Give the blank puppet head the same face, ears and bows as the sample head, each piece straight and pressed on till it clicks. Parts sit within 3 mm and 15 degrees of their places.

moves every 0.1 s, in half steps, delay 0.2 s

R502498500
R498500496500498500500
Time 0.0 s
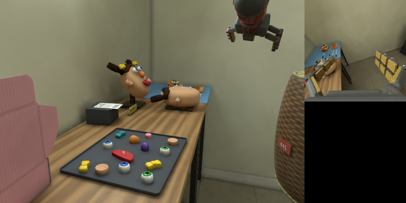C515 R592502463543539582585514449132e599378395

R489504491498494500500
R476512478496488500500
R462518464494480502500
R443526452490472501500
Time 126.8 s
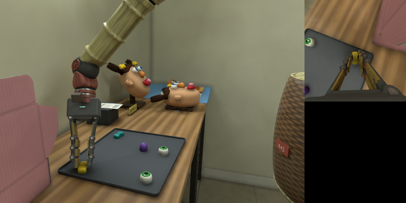C515 R449582390503588453400500492023e526452407

hold
R504484506
R511470513500498500500
R524456528500490500500
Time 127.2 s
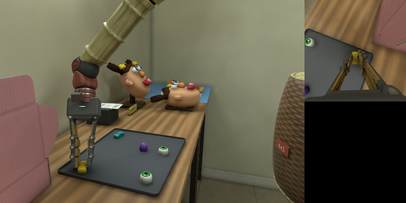C515 R449582391503588453400500492023e526452407

R539450544500480500500
R556452562500466498500
R567458574500456498500
R571466579500450498500
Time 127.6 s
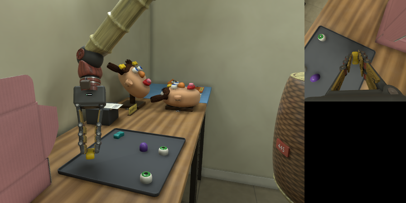C515 R455573398507588454402499482023e529445410

R572470583500448498500
R570470584500448498500
R566470584502446498500
R564472586502446498500
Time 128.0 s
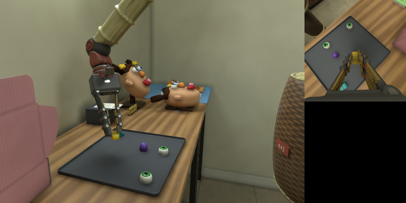C515 R471566418525588460417499445023e533439419

R562474586502446498500
R558476588502446498500
R554476589502446498500
R552476591502446498500
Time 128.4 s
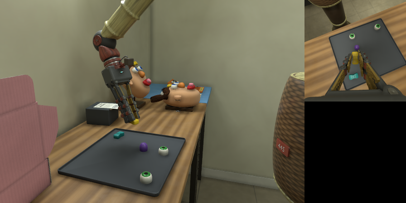C515 R484561436538588473444499417023e536436424

R550476591502444498500
R548478593502444498500
R544478593502446500500
R540480596502446500500
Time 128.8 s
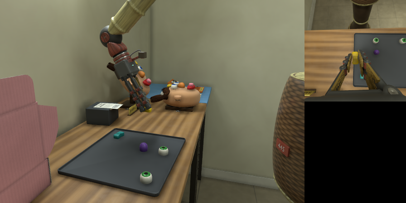C515 R493558454546588488476499403023e539434427

R538480596502444500500
R534480596502444498500
R533482598502446498500
R529484600502446500500
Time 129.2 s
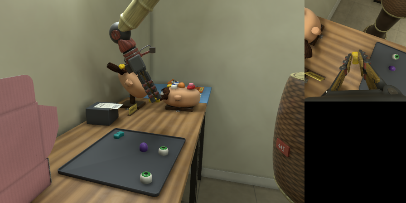C515 R501554475546588507516499401023e543429431

R525484601502444500500
R523484601502444500500
R519486601502446500500
R517488601500446500500
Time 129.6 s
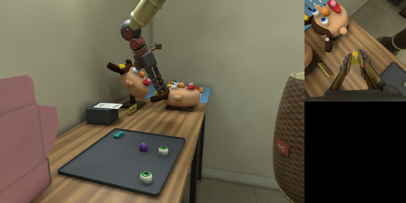C515 R506551497540588524553499415023e548425436

R515490601500446500500
R510494598502448500500
R508496590502452500500
R505500574502460502500
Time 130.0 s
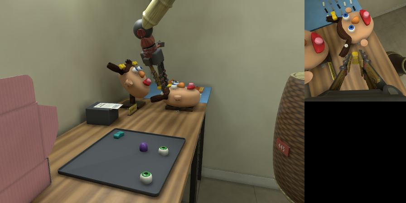C515 R509550519528589537581499442023e555422442

R504504558502470502500
R503510538502480500500
R501510520500486500500
R501504508
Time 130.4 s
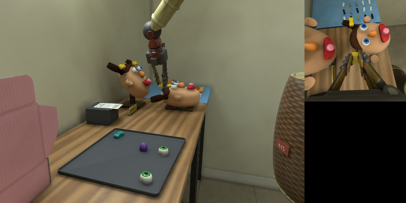C515 R510551534517588544594500465023e560423448

R502498502
hold
hold
hold
hold
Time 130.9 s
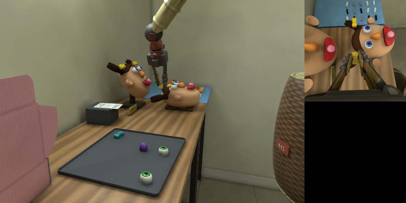C515 R509553536515588544595500469023e560424450

R502496496
hold
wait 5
R504502496
R505508492
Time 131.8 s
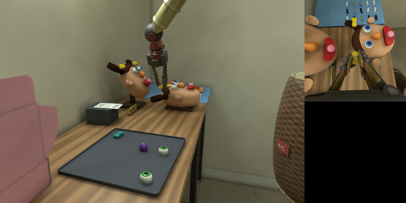C515 R509553536515588544595500469023e560424450

R505510492
R504510494
R504508496
R502508498
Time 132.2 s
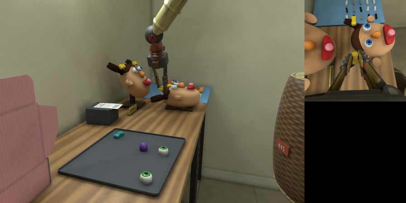C515 R510555535515588544595500469023e560425450

R502506498
R504506498
R502504498
R502504498
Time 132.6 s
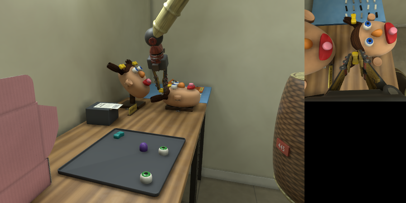C515 R510558535515588544595500469023e559427451

hold
hold
hold
R502506496
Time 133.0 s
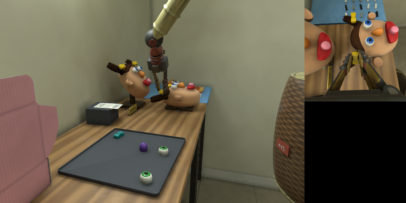C515 R510559535515588544595499469023e559428451

R502514496
R500522494
R500530494
R500536494
R500542494500498502500
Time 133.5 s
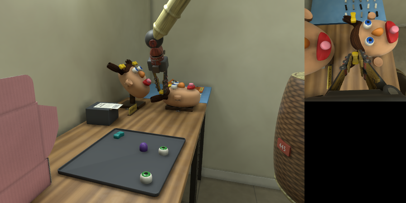C515 R510559535515588545595500469023e558430451

hold
R500540494
R500528496496500502500
R502514496
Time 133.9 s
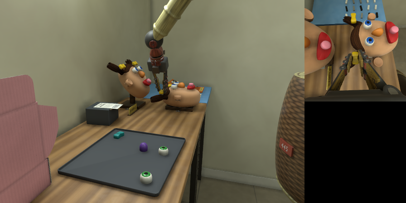C515 R510559535515587546595500469023e557431451

R502502498
R502492498
R500490498
hold
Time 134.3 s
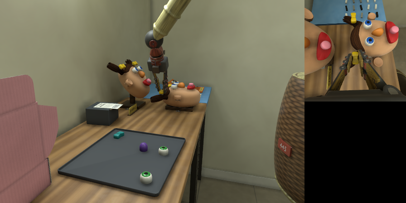C515 R510559535515588545595500469023e558429451

hold
R500492498500500502510
R500494498500500502509
R500496498
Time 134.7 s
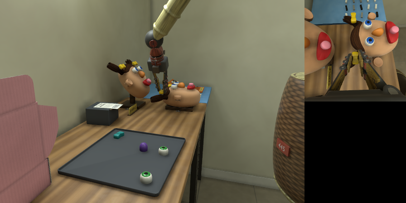C515 R510559535515588545595500469023e559428451

hold
hold
hold
hold
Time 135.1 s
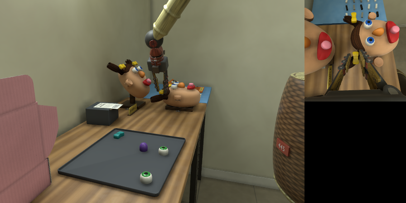C515 R510560535514588545595500469032e559428451

hold
hold
hold
R502482498
R504464496500498500500
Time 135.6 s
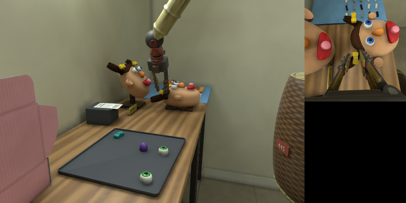C515 R510559535514588545595500469032e559428451

R518444493500492500500
R537436490500482500540
R559430486500470500540
R577434481500460498540
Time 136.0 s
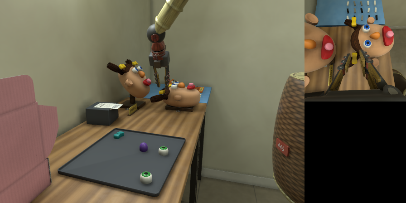C515 R513550534511588546597500476032e564418448

R587438480502454498540
R591444478502450500540
R589448476502450500540
R585454478500454498540
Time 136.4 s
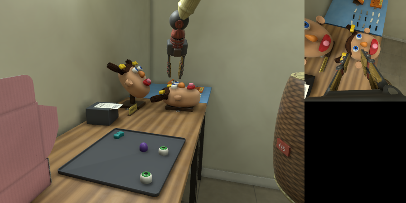C515 R528538531498587549600500504042e577404444

R573462481500462498540
R559470484500468500537
R541480487500478500500
R528488492500486500500
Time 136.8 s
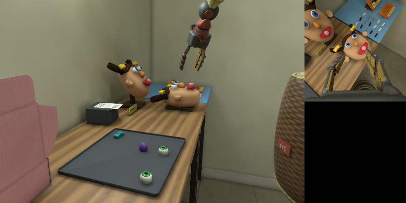C515 R545529527482586547593500536077e594390439

R514494495500492498500
R508496495
R504496496500500500500
hold
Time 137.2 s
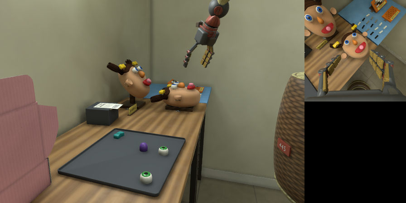C515 R550527526477586545589500546100e598384440

hold
hold
hold
hold
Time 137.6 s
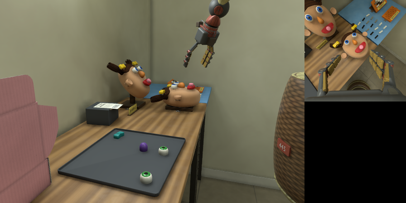C515 R550527526477586545589500545100e599384440

hold
hold
hold
hold
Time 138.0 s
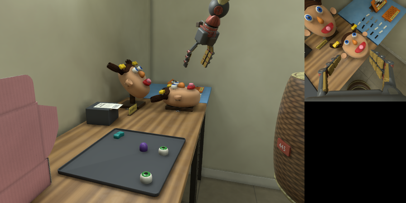C515 R550527526477587545589500545100e599384440

hold
hold
hold
hold
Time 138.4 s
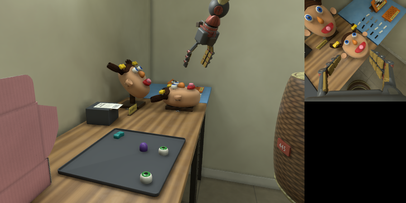C515 R550527526477586545589500545100e599384440

done
